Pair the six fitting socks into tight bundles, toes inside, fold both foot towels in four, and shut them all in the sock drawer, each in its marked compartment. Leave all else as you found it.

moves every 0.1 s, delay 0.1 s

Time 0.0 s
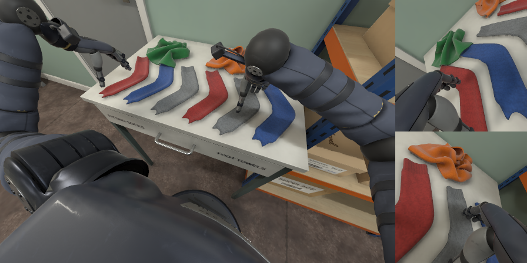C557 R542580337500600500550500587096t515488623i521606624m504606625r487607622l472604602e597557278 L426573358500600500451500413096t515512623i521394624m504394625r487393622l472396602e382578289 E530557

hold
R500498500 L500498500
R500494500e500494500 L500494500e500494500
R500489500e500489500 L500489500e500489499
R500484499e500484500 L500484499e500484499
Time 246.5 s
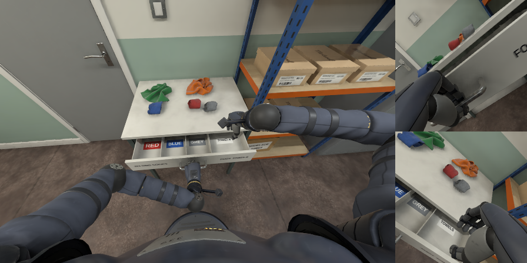C552 R537612336500600500486500599034t515522624i521572625m504571625r487572622l473574609e621560294 L499674320495587550507550414000t515461623i519449625m504450623r488448621l472446609e430612285 E495552

L502498483
L502498484500500500500
L501498484
L502498485
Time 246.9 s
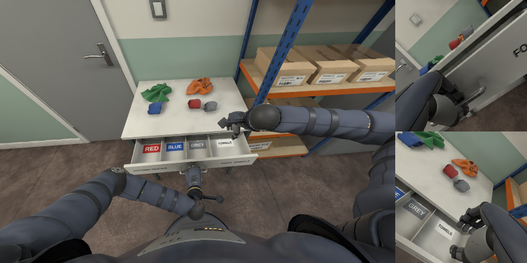C552 R537612336500600500486500599034t515522624i521572625m504571625r487572622l473574609e621560294 L500674314495587550506550414000t515461623i519449625m504450623r488448621l472446609e430614283 E495552

L501498485
L501498485
L501498485
L501498486
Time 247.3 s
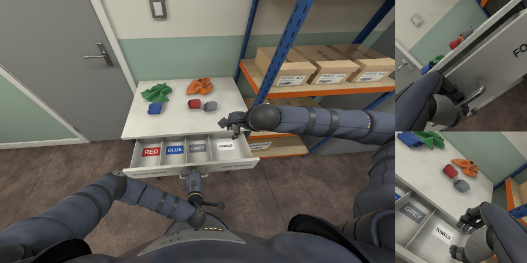C552 R537612336500600500486500599034t515522624i521572625m504571625r487572622l473574609e621560294 L500674308495587550506550414000t515461623i519449625m504450623r488448621l472446609e431616281 E495552

L501498487
L501498487
L501498488
L501498490
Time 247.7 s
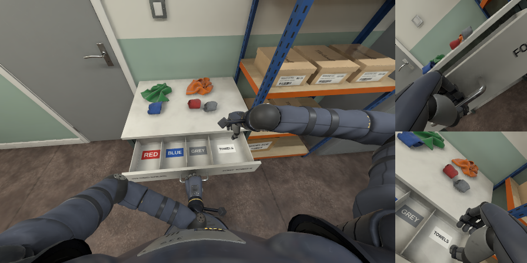C552 R537612336500600500486500599034t515522624i521572625m504571625r487572622l473574609e621560294 L500674304494587550506550414000t515461623i519449625m504450623r488448621l472446609e431618279 E495552

hold
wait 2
Lt502483494i500510496m500502499r500502499l501501500
Lt500501500i500501500m500501500r500501500l500500501
Lt500501500i500499500m500498500r500498500l500499500
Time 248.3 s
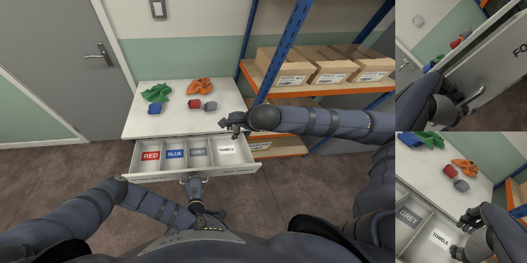C552 R537612336500600500486500599034t515522624i521572625m504571625r487572622l473574609e621560294 L501674303495586550506550414000t515463624i519448626m504450624r487448622l472445610e432618278 E495552

Lt500502500i500498500m500497500r500497500l501499499
Lt500502499i500495500m500496499r500496500
Lt500507500i500489500m500491500r500492499l500492500
Lt500513500i500486499m500488500r500487500l500489500
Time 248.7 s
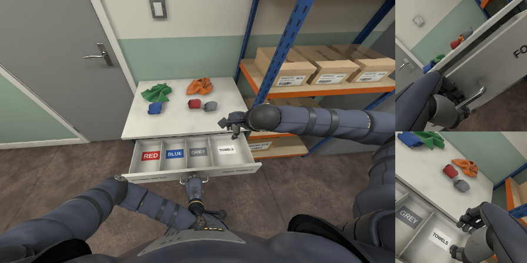C552 R537612336500600500486500599034t515522624i521572625m504571625r487572622l473574609e621560294 L501673303495587550507550414009t515467623i519442626m504444624r487442621l473443609e432618279 E495552

Lt500509500i501490499m500487501r500491500
Lt500503500i501495500m500493501r500494500l500492500
Lr500498500
Lt500499501
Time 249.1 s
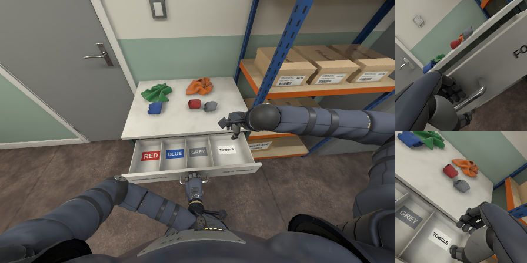C552 R537612336500600500486500599034t515522624i521572625m504571625r487572622l473574609e621560294 L501673303495587550507550414028t515475624i520432625m504432625r487432621l473430609e432618279 E495552

Lm501500501
hold
Li501500500
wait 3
L500501500
hold
Lm499499500
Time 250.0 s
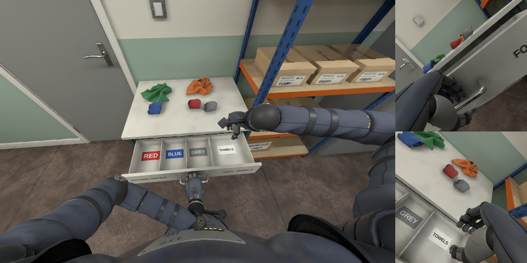C552 R537612336500600500486500599034t515522624i521572625m504571625r487572622l473574609e621560294 L501674303495587550507550414027t515474625i521432625m505433625r487432622l473430609e432619278 E495552

hold
hold
L501492495e498502496
L502484489e495505490
L501480489499500500500e492506488
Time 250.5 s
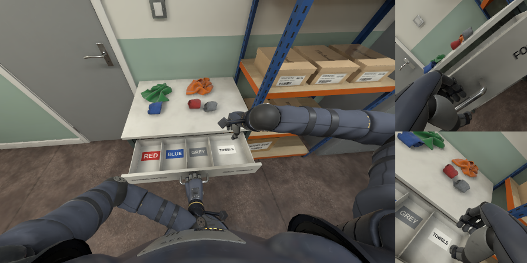C552 R537612336500600500486500599034t515522624i521572625m504571625r487572622l473574609e621560294 L501670300495587550507550414028t515474625i521432625m504432625r487432622l473430609e431620276 E495552

L499479492498500500500e490505489
L495477496496500499500e486503491
L491475498493499499500e482501490
L487474500491499499500e479501487
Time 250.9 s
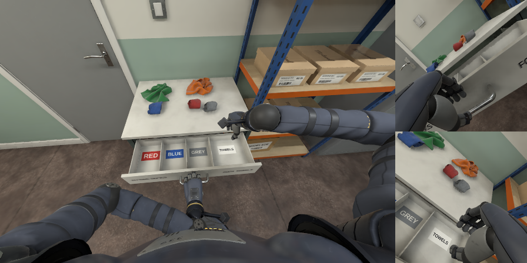C552 R537612336500600500486500599034t515522624i521572625m504571625r487572622l473574609e621560294 L499660298496590543508544410028t515474625i521432625m504432625r487432622l473430609e425621272 E495552

L484474501490500499500e477501484
L483477502491499499500e479501485
L482479504492498499500
L482482510493498499500
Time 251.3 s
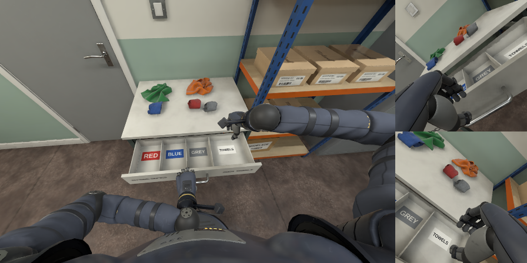C552 R537612336500600500486500599034t515522624i521572625m504571625r487572622l473574609e621560294 L492650298497595530510530405028t515474625i521432625m504432625r487432622l473430609e416621267 E495552

L482485516494498499500
L481486522495497499500
L480487526494497499500
L480487529494497499500e484484511
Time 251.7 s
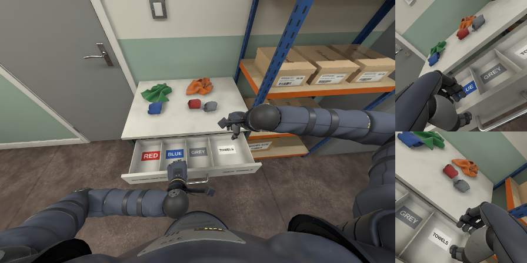C552 R537612336500600500486500599034t515522624i521572625m504571625r487572622l473574609e621560294 L484644307497598521514521403028t515474625i521432625m504432625r487432622l473430609e408616269 E495552

L479488530495497499500
L479488529495497500500
L479488526495496500500
L479488524497496499500
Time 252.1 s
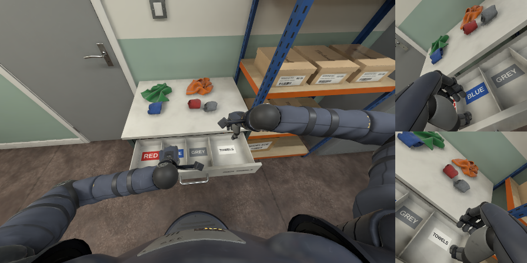C552 R537612336500600500486500599034t515522624i521572625m504571625r487572622l473574609e621560294 L474639319497599513519513403028t515474625i521432625m504432625r487432622l473430609e402609273 E495552

L479488523498496499500e484481508
L479489523498497499500e485479509
L479489523497497499500e488483505
L480489522497497499500e490487503
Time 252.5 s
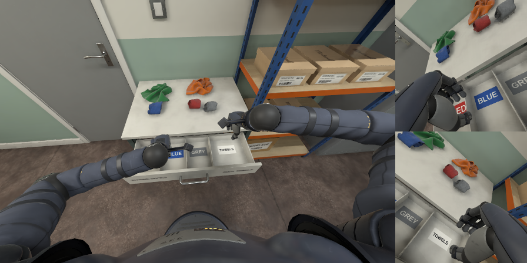C552 R537612336500600500486500599034t515522624i521572625m504571625r487572622l473574609e621560294 L465634329498600508524509403028t515474625i521432625m504432625r487432622l473430609e396601275 E495552

L481489521498497500500
L481490521498496500500
L481491520498496499500
L481491519498497499500
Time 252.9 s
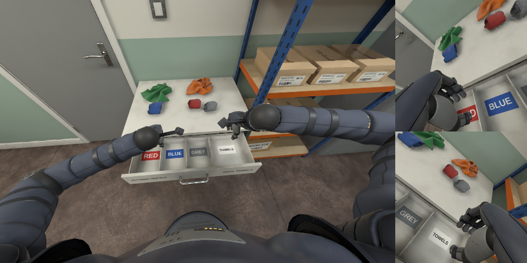C552 R537612336500600500486500599034t515522624i521572625m504571625r487572622l473574609e621560294 L457630338499600505529505405028t515474625i521432625m504432625r487432622l473430609e393597276 E495552

L482491518498498500500
L483492518498497500500
L484493517498497499500
L485494516499498499500
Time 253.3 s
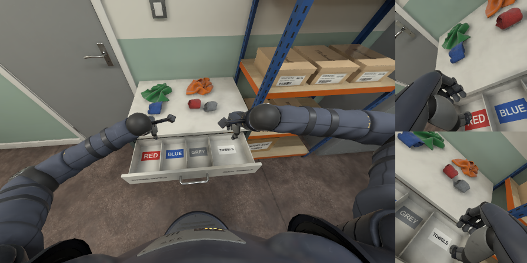C552 R537612336500600500486500599034t515522624i521572625m504571625r487572622l473574609e621560294 L448626347500600501533501406028t515474625i521432625m504432625r487432622l473430609e391593277 E495552

L486495514499498500500
L491496508
hold
hold
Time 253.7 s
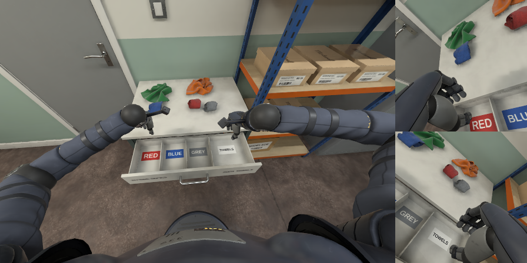C552 R537612336500600500486500599034t515522624i521572625m504571625r487572622l473574609e621560294 L445624350500600500535500406028t515474625i521432625m504432625r487432622l473430609e390592278 E495552

hold
B504500500
L500500500 B516500500
B531500500
B544500500
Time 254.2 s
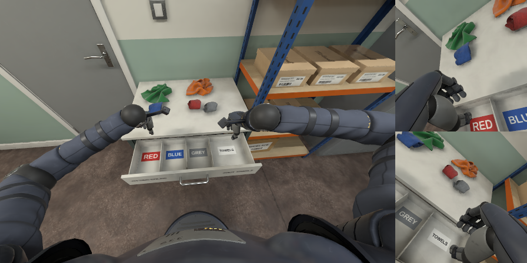C552 R537612337500600501486499599034t515522624i521572625m504571625r487572622l473574609e620560298 L445624350500600501535501406028t515474625i521432625m504432625r487432622l473430609e390592282 E495552

B551500500
B552500500
B545500500
B533500500
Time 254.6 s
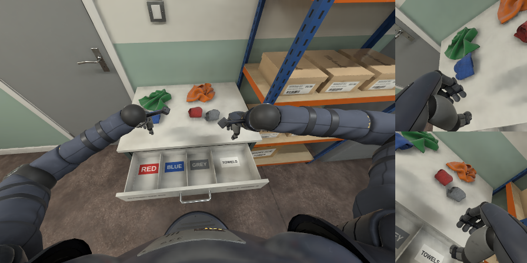C552 R537612335500600500486500599034t515522624i521572625m504571625r487572622l473574609e621560295 L445625349500600500535500406028t515474625i521432625m504432625r487432622l473430609e390592279 E495552

B517500500
hold
hold
hold
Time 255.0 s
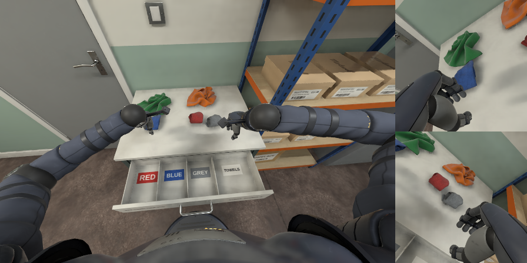C552 R537612336500600500486500599034t515522624i521572625m504571625r487572622l473574609e621560294 L445625350500600500535500406028t515474625i521432625m504432625r487432622l473430609e390592278 E495552

hold
hold
hold
hold
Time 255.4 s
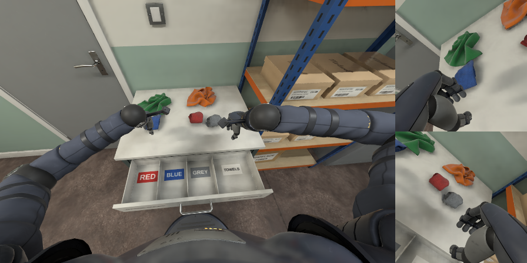C552 R537612336500600500486500599034t515522624i521572625m504571625r487572622l473574609e621560293 L445625349500600500535500406028t515474625i521432625m504432625r487432622l473430609e390592277 E495552

R498499507t500498500i500502500m500502500r500502500l500502500
R496500516500499500500t500490500i500510500m500511500r500510500l500509500
R494501520500498500500t500482500i500518500m500517500r500515501l500518499
R494501520t500476500i500523500m500523500r500517501l500521496
